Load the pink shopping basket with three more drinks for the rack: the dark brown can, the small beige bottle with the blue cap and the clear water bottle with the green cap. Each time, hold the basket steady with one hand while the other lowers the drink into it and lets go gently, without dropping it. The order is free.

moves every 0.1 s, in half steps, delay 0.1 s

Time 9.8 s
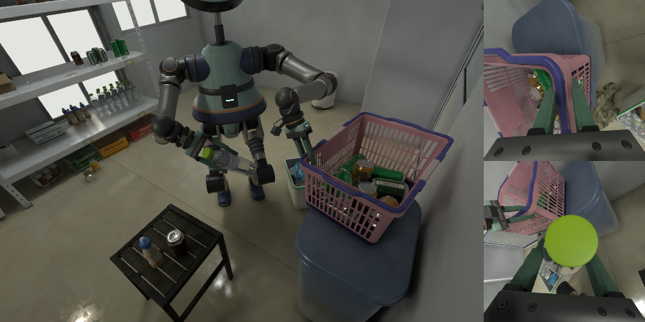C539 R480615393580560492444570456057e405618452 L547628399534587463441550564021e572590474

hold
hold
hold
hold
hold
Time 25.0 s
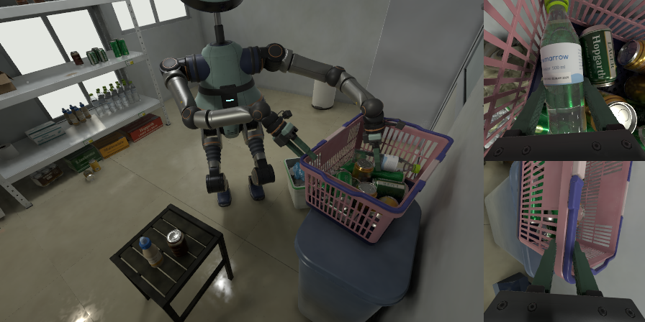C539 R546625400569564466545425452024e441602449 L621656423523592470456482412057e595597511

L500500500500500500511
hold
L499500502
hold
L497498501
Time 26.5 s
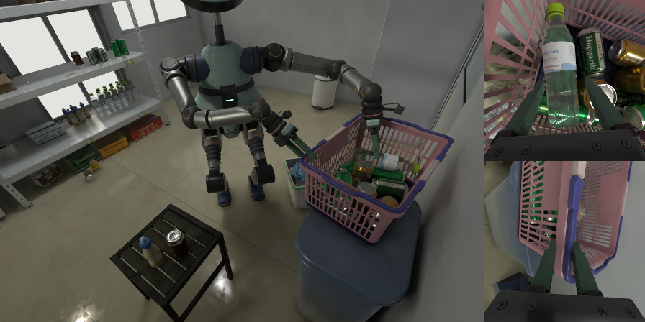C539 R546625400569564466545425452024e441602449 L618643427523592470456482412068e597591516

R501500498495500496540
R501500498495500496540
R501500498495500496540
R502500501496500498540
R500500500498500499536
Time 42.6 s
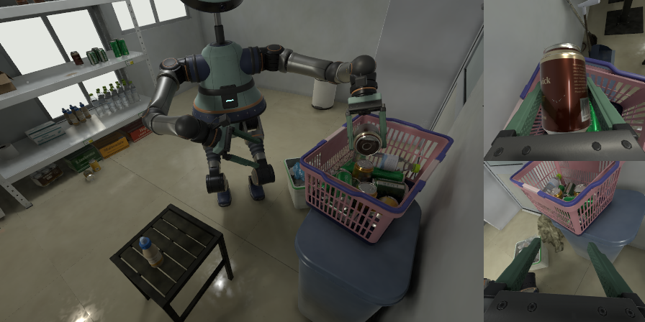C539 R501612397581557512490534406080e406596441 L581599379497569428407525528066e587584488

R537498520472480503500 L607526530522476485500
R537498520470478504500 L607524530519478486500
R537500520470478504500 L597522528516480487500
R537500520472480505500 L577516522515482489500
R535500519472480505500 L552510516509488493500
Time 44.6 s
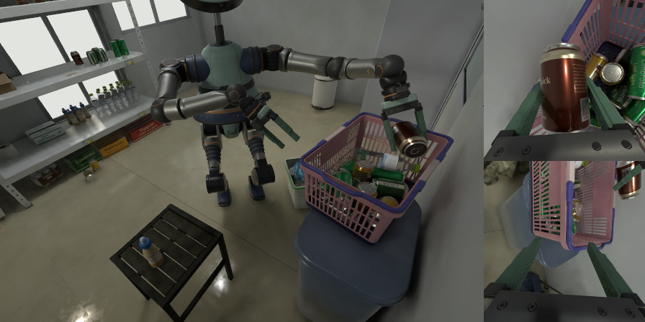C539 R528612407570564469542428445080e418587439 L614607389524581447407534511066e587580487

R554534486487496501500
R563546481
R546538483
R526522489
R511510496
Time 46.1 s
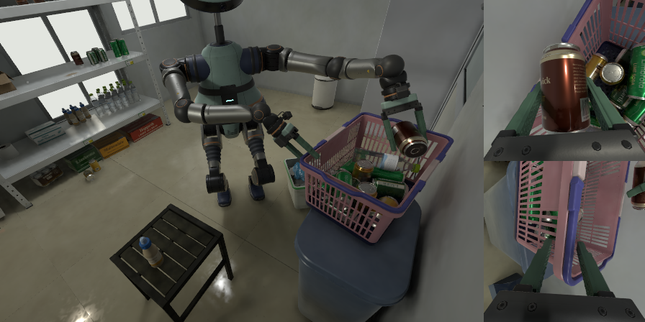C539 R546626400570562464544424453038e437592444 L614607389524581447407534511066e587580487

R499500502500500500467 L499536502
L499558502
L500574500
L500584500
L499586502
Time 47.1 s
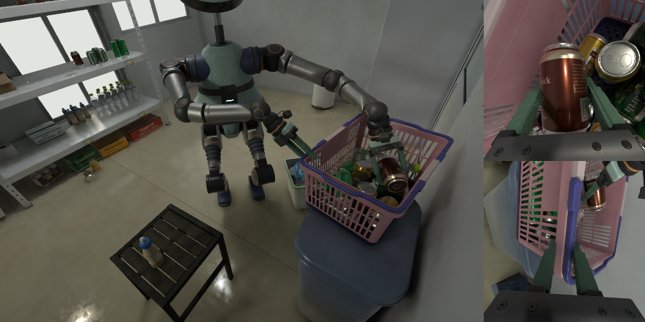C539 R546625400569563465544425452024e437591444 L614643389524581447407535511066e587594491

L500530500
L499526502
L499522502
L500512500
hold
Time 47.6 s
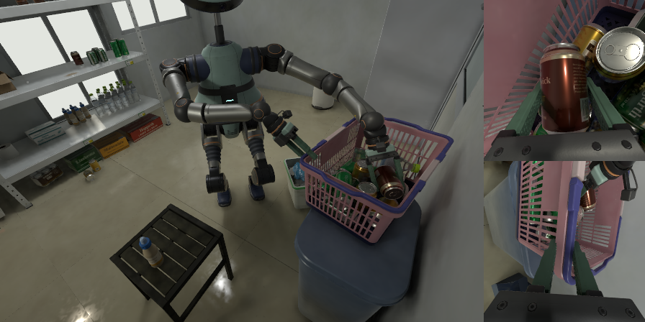C539 R546625400569563465544425452024e437591444 L614651389524581447407535511066e585597490

hold
hold
L500498500499500502511
hold
L502502501502500501500
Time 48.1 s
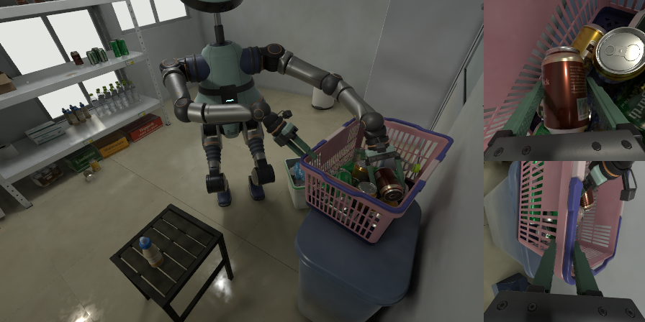C539 R546625400569563465544425452024e437591444 L614651389524581446407534511076e585597490

hold
L498496506
L494480515
L491468522
L489462526
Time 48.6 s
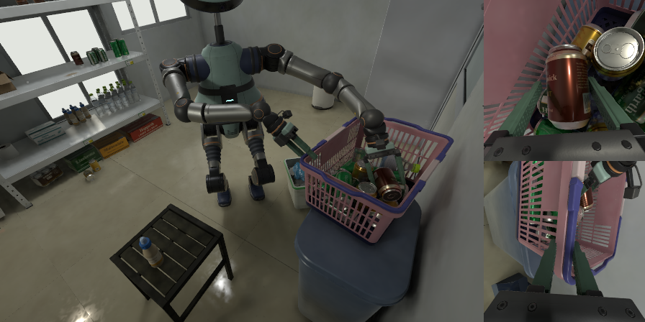C539 R546625400569563465544425452024e437591444 L613648391524581447407534511077e586596492

L490464524
L491468520
L494480513
L499492506
hold
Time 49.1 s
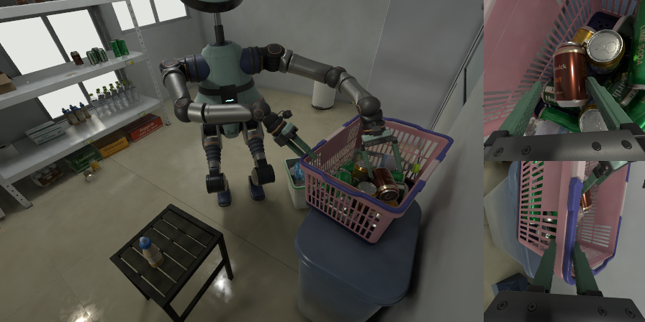C539 R546625400569563465544425452024e437591444 L611640396524581447407534511077e591593499

hold
hold
hold
R502502496496500498540
R502502496496500498540
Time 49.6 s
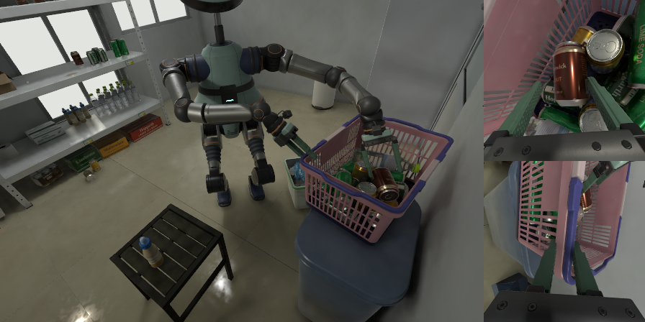C539 R546625400569563465544425452024e437591444 L611640396523581447407534511077e591593499

R502502496496500498540
R502500501496500498540
R500500500498500499537
R500500500
hold
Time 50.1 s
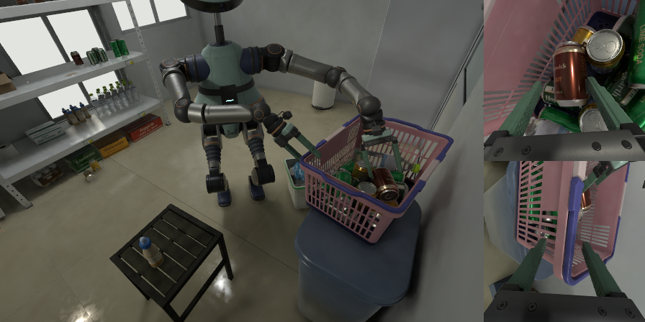C539 R546626400569562464544423453065e437592444 L611641396523581447407534511077e591593499

hold
hold
hold
R489492504 L500486500
R476476511 L500464500
R451464518501502498500 L501434498
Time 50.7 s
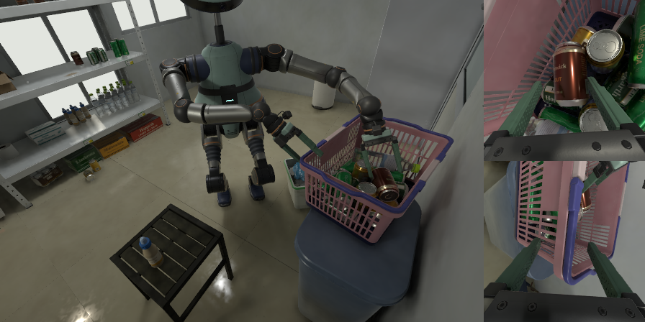C539 R545625400569562464544423453080e436592443 L611640396523582447407534511077e591593499

R430460522502504496500 L498412499
R412470519506512492500 L489400500500502500500
R402494510513520484500 L474404500499504502500
R394512503517526481500 L457420499499512508500
R392518497519528480500 L442446499499522517500
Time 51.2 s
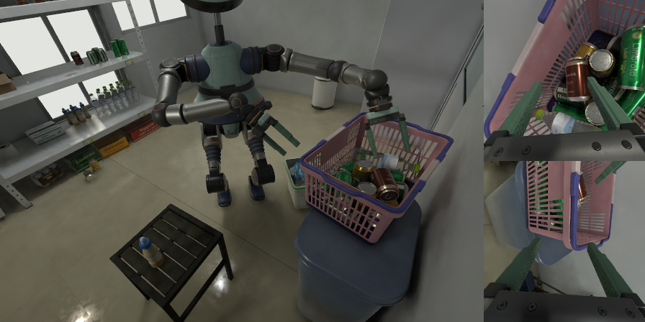C539 R526618406570559461534423446080e414593440 L608617396522581446407533512077e592586497

R392520497519528480500 L432466501498528521500
R392522497518528479500 L423474502497530523500
R397522497517526481500 L418480504499530523500
R396526494517526481500 L416482503499530523500
R397530493517528481500 L413482504497530523500
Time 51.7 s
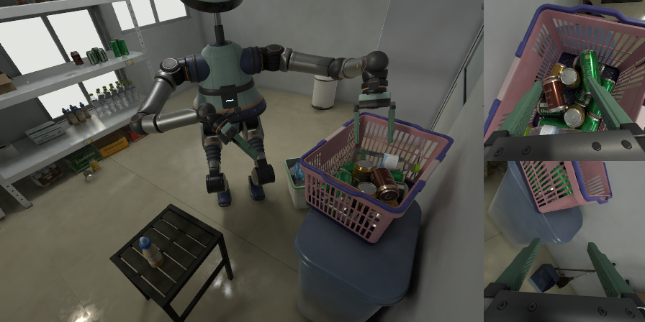C539 R496623406570554452504431428080e386604449 L589606396493582443408516535077e592584497

R402532491517528481500 L414482507497530523500
R408534487516528483500 L414482509497530523500
R413536485515530485500 L408480511498530521500
R419536485512532488500 L402478515497532516500
R420538483514534488500 L394474518494536513500
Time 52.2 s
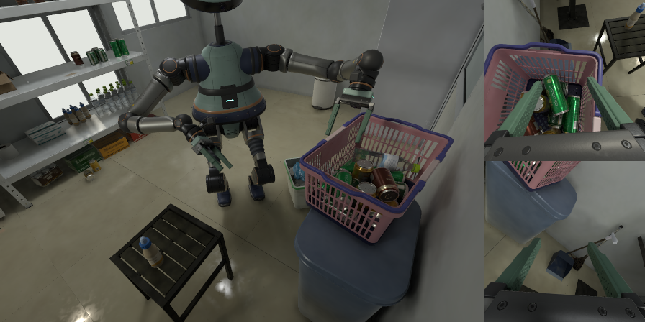C539 R470632403564550442472445421080e366610465 L564601398461575447420500560077e590586494

R421542481514534488500e469504541 L388474522492536509500
R424544480514534488500 L388474524492536508500
R424546478514534488500 L393476526492536508500
R424548478514534488500 L398476526492534508500
R426546479514534488500 L417482521495528507500
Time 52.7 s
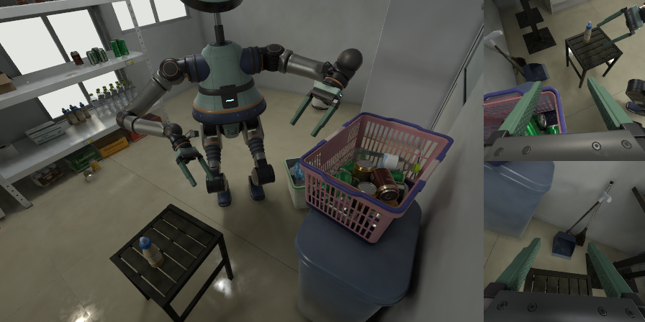C539 R449643398549552431443459429080e358612476 L534594404438568460445499583077e586588488

R424548478514534488500 L437486514496520505500
R426548479511532489500 L466492509497510503500
R425550481513532490500 L487496505499504502500
R425550481514534488500
R424550480514534488500 L501500498
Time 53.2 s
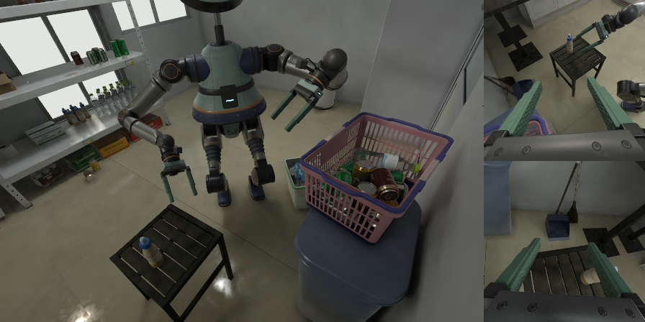C539 R428656393533557425420475446080e356614484 L520591408430564468459500591077e583589484

R425550481514534488500
R424550480514534488500
R427548482514532488500
R426550484514534488500
R432546486513532490500
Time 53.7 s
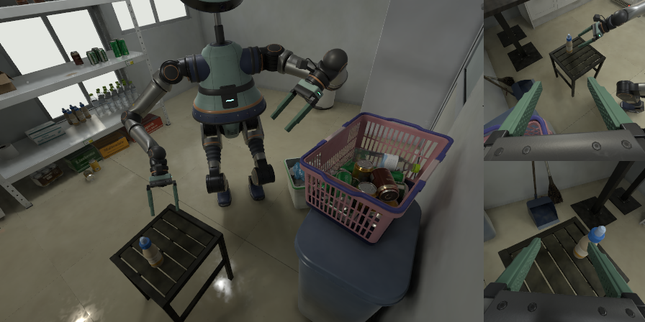C539 R408670387515564425404491472080e356618488 L520591407430564469459500591077e583589484

R438542487512528492500
R455532489508520492500
R470520494504512495500
R486510498503506497500
hold
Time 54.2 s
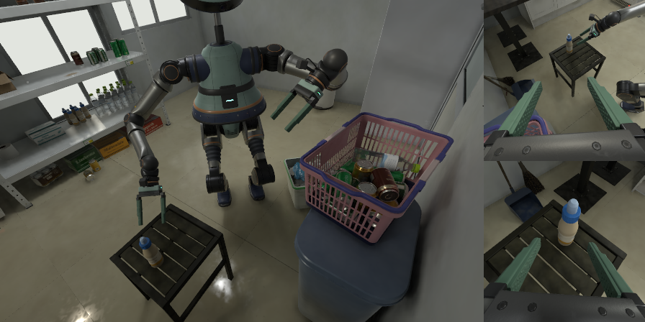C539 R393680384504570429400500494080e359620488 L520591407430564469459500591077e583589484

hold
hold
R501514487 L500500500500500500503
R499532471
R498550458
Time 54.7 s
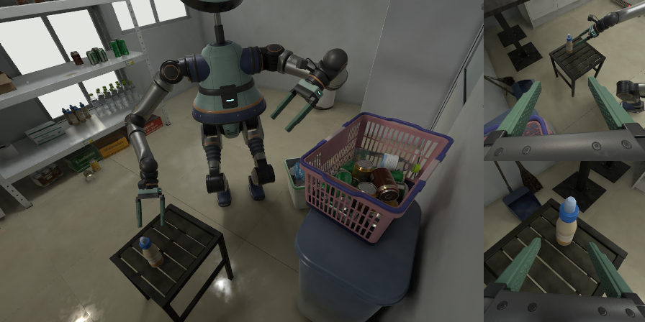C539 R393682381504571429400500495080e360621487 L520591407430564468459500591080e583589484

R499560452
R501560452
R502552455502500501500
R503546458
R504544460
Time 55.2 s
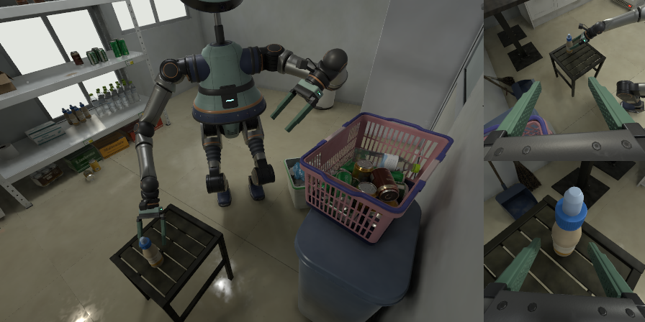C539 R392696368503571430400500495080e373627476 L520591407430564468459500591080e583589484

R505540467
R504530476501500498500
R499514487
R498504495
hold
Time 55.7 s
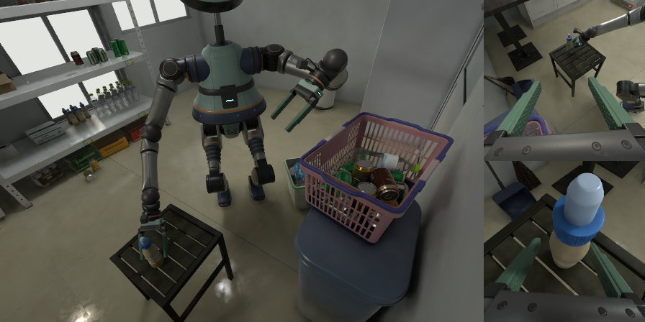C539 R392704361504571429400501496080e384626466 L520591407430564468459500591080e583589484

hold
R500500500499500502469
hold
hold
hold
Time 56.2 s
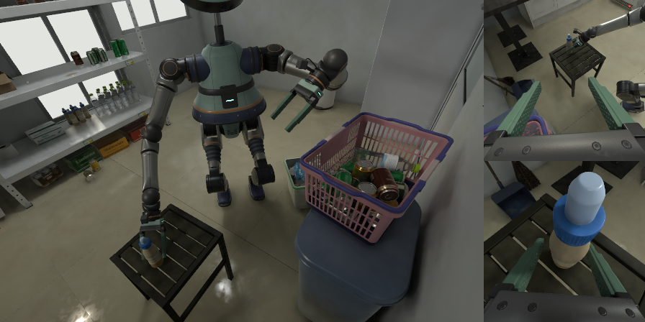C539 R392704361503570429400500495065e385626466 L520591407430564468459500591080e583589484

hold
hold
R500500500500500500496
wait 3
R500496500
R500474500
R503448499500498500500
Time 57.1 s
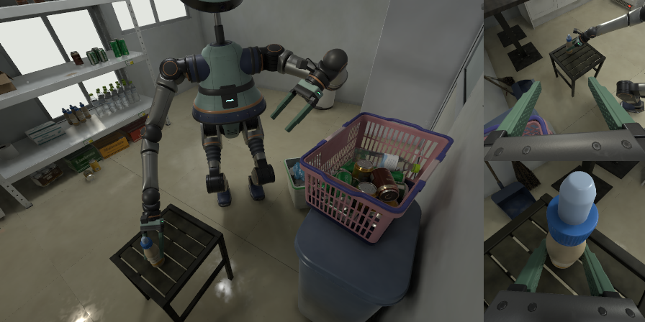C539 R392704361503571429400500495050e384627466 L520591407430564469459500591080e583589484

R523428503500490500500e448478515
R549420512500482500500
R574424521503472499500
R591434526503464499500
R599438527503462499500
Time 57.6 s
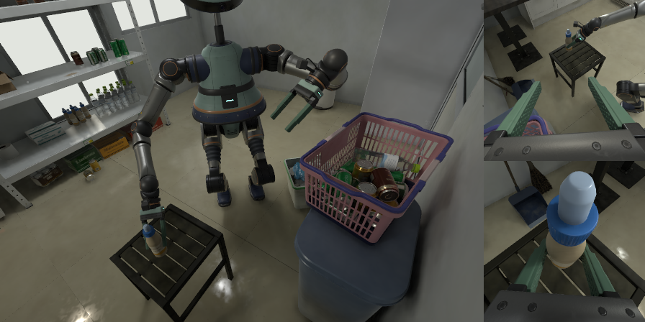C539 R402687365512572432402500482050e373622470 L520591407430564469459500591080e583589484

R600440530503462499500
R600440530503462499500
R600440530503460499500
R598440531504460500500
R600440532504462500500
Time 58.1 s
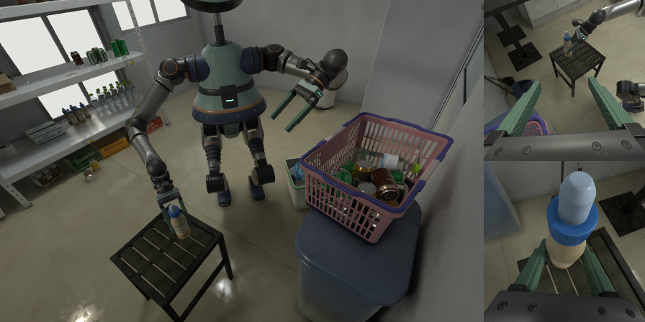C539 R429671373535574442414501449050e370616467 L520591407430564469459500591080e583589484

R597442533503464499500
R597440533503462497500
R597440533503462497500
R597440533503462499500
R594442534501462498500
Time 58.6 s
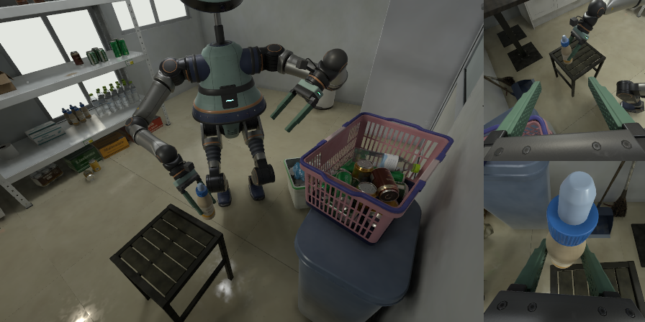C539 R456656382553575461437504422050e377612458 L520591407430564469459500591080e583589484

R590444534497462497500
R592444535497462497500
R590444534497464497500
R590444534497464497500
R590444534497462497500
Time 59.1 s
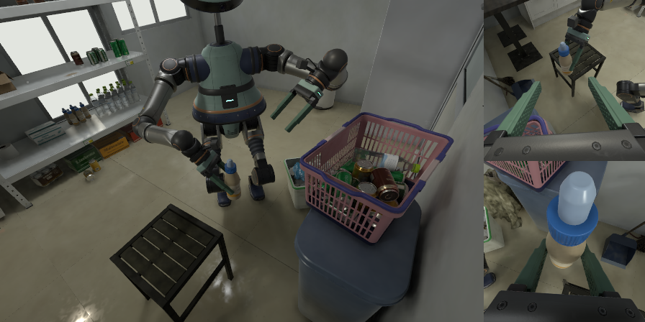C539 R482640391565574482469504405050e390608449 L520591407430564468459500591080e583589484

R588446533497464497500
R589444536496464494500
R585446534496464494500
R572454529497468497500
R553466523498478499500
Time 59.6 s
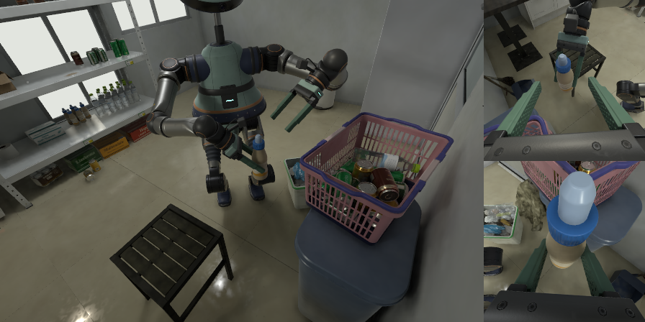C539 R506626400570571503504501400050e410600442 L520591407430564468459500591080e583589484

R533478514498488499500
R517488507499494497500
R504494502501498498500
hold
hold
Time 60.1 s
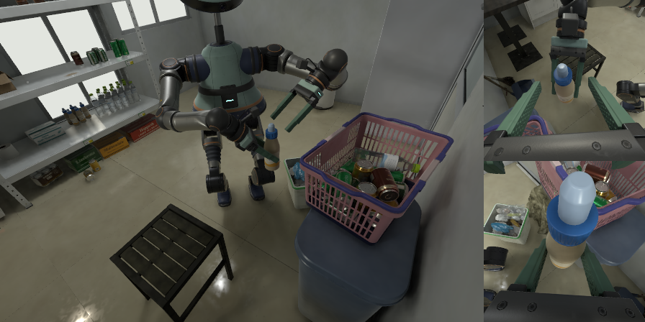C539 R515620404570570511516500401050e419596441 L520591407430564468459500591080e583589484

L490514493
L478528484
R500500500 L467536481
L462534482
L465528485
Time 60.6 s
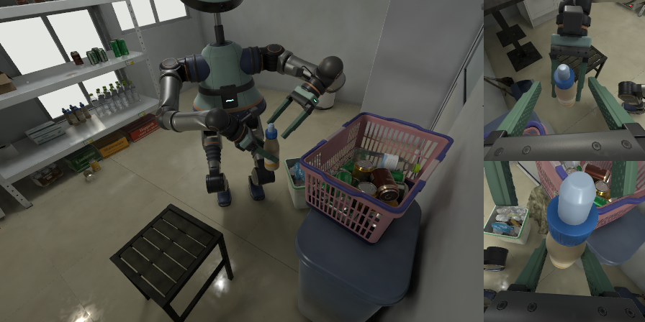C539 R514620404570570511516500401050e419596441 L516596405430564469459500591080e580591482

L474524489
L487512494
L496504498
hold
hold
L500500500500500500460
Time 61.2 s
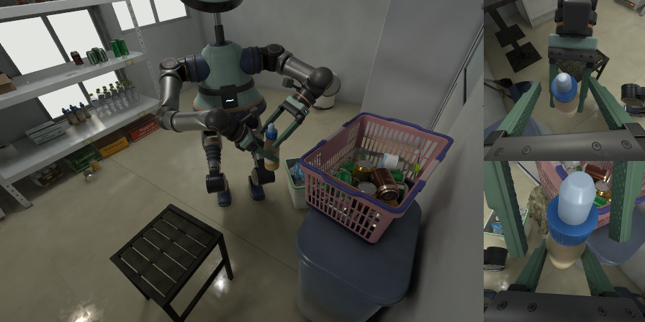C539 R515621404570570511516500401050e419596441 L510601402430564469459500591080e578594480

L500500500500500500460
L500500500500500500460
L499498502500500500468
hold
hold
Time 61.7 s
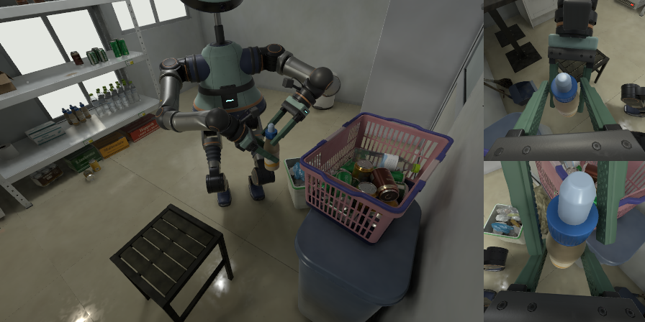C539 R515621404570570511516500401050e419596441 L510601402430564469459500591048e578594480

L500500500
L500500500498500499495
hold
L500500500500500500500
R500498500502500501500
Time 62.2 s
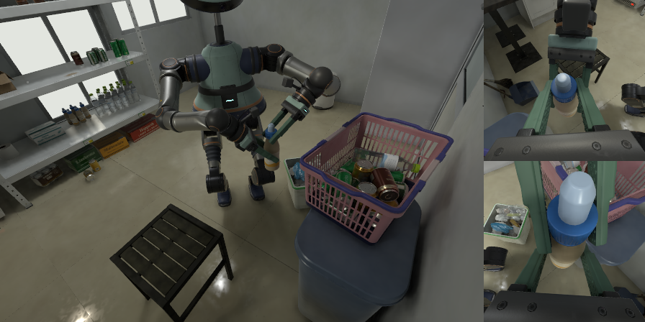C539 R515620404570570511516499401050e419596441 L510601402430564468459500591036e578594480

hold
hold
hold
R500500500500500500530
hold
hold
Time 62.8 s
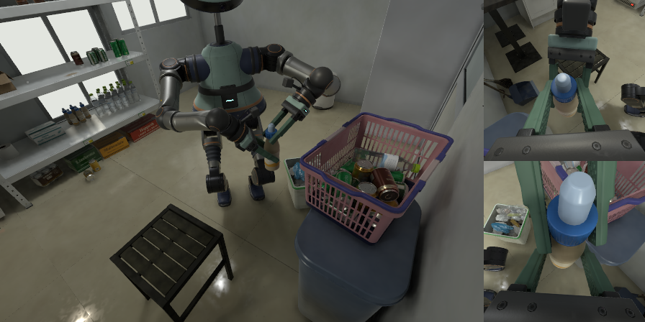C539 R515620404570570511516500401054e419596441 L510602402430565469459500591036e578594480

hold
hold
hold
R494494499
R484484497
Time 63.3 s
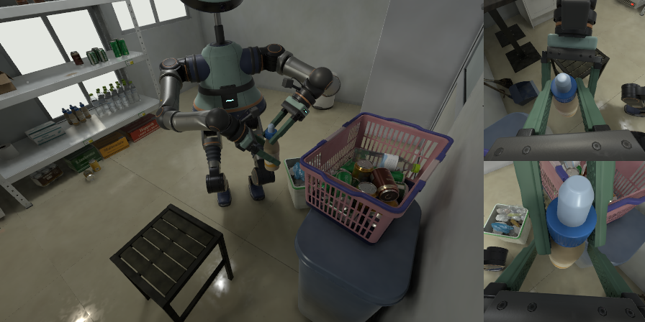C539 R515620404570570511516500401080e419596441 L510602402430564468459500591036e578594480

R474474495 L513498501
R467468495 L535498504
R467470495 L559490510500498500500
R474474495 L575478513500494500500
R486482498497498503500 L560456513500484500500
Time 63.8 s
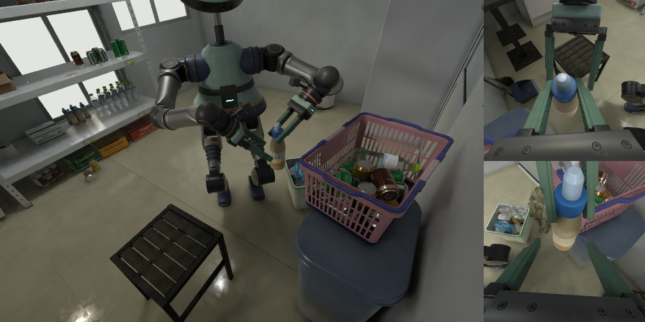C539 R508614403570570511516500401080e414594440 L517601403431564468458500591036e580593483

R498494499489496504500 L527428509500472500500
R503502499482492506500 L507414505500466500500
R504502500475488507500 L501414503500464500500
R508502501470486509500 L507424499500462500500
R509502499467486510500 L520438493500462500500
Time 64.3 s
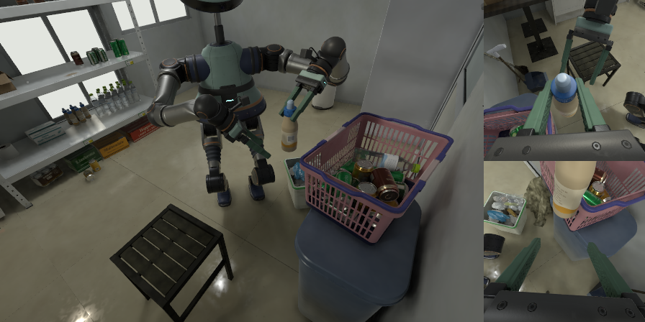C539 R507612402566575506522488403080e413591439 L525583405441564451437500577036e586585487

R509502499467486512500 L532456487500462500500
R509502499467486512500 L539474484500462500500
R513500501466486509500 L545484480500462500500
R521500502467488506500 L553494479500464500500
R530498506467488501500 L558502477500464500500
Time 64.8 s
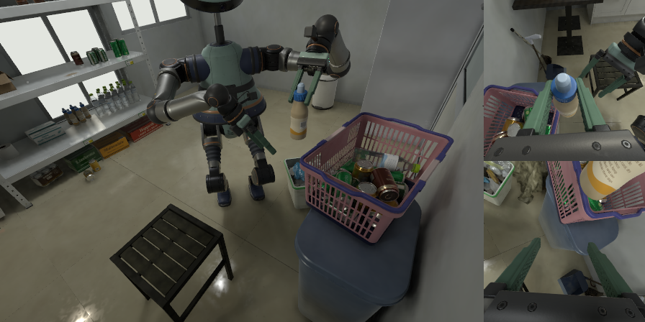C539 R509613402559580490537462415080e414588439 L534572402462564433413500549036e587578488

R543496512467488495500 L564508477500462500500
R550494515467488490500 L565510476500462500500
R552494516465488489500 L567510475500462500500
R552496516465488491500 L567510475500462500500
R550498510466488492500 L567510476500464500500
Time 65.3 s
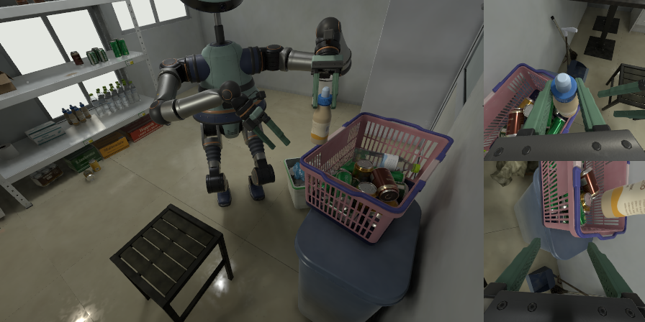C539 R521612405564572472544436436080e417589439 L552574395488564424401500516036e589577490

R556512500475490493500 L567510476500464500500e499492497
R566536487487496494500 L566510478500462500500
R564544482 L563508479498464499500
R548538484500500500500 L558508481501468498500
R527524488 L545506487501474498500
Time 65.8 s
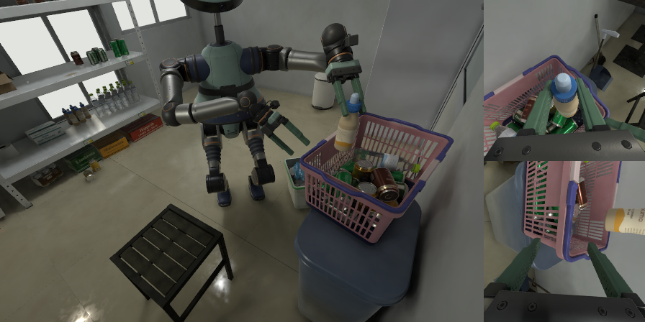C539 R537618404570562464544423453080e428593441 L570577389515564425402500481036e588576488

L528502490500482500500
L515500496500490500500
hold
L500498500
hold
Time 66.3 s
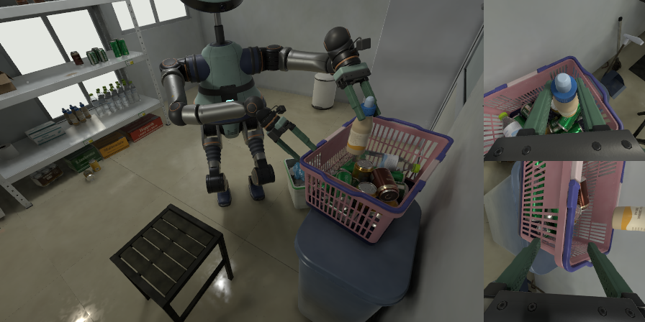C539 R541621403569562464544424453080e431594443 L578578387526564428406500466036e586575486

R500500500
R511510494500500500460 L499498502
R530528485500500500460
R532530486500500500460
R518516494500500500460
R503502499500500500460
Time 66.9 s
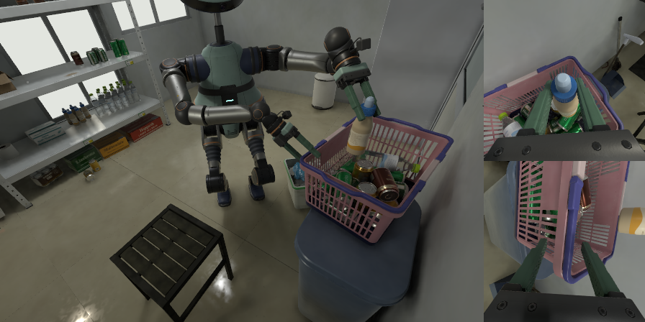C539 R546626400569562464544423453054e437594444 L578578387526565428406500467036e586575486

R500500500500500500460
R500500500500500500460 L503506493
L508520477
L514540458
L520556443
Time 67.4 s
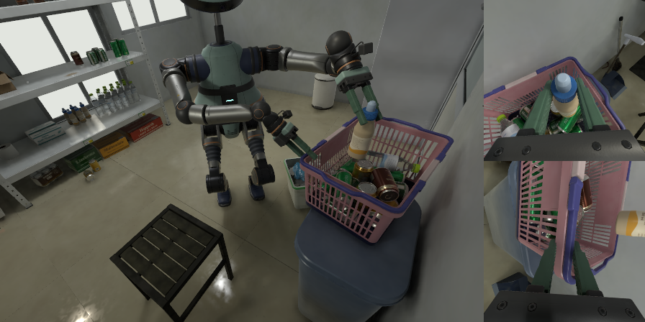C539 R546625400569563465545425452024e438594445 L579581383526564428406500467036e585576485

L525566430
L527570427
L527570427
L528572425
L520576437
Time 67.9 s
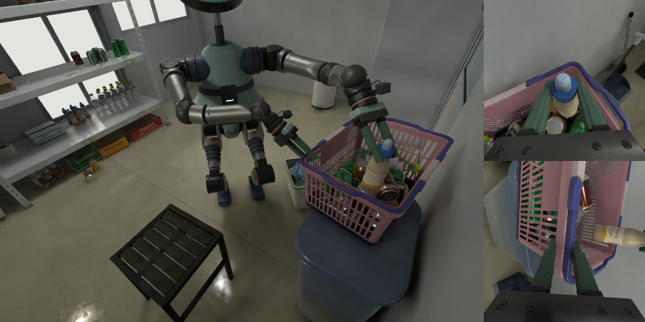C539 R546625400569563465545425452024e438594445 L586600364526565428406500467036e577581476

L511580459
L504578480
L499572491
L497566497499500502500
L498560499
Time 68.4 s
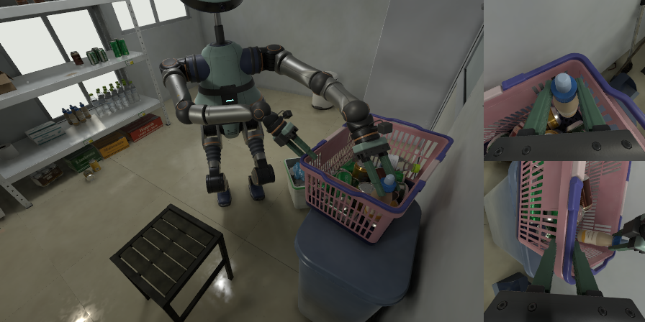C539 R546625400569563465545425452024e438594445 L588621356526564428406500467036e568587470

L499556502
L499556502
L500548500
L500538500
L500526500
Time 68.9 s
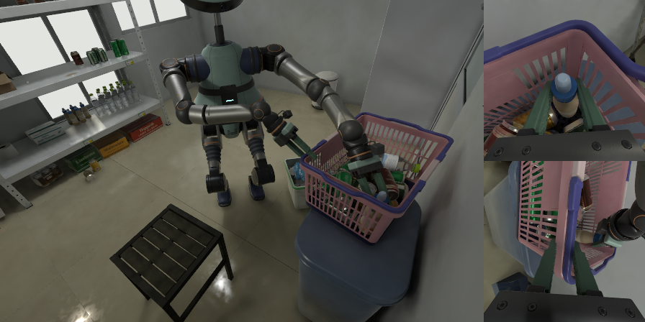C539 R546625400569563465545425452024e438594445 L588636356525564428406500467036e565594470

L499526502
L500518500
L500508500
hold
hold
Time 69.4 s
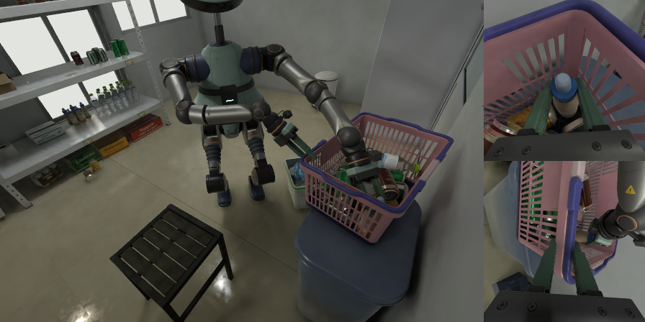C539 R546625400569563465545425452024e438594445 L588641356525564428406500467036e564596469

hold
L500500500500500500512
hold
hold
L500502500500500500500
L498496506
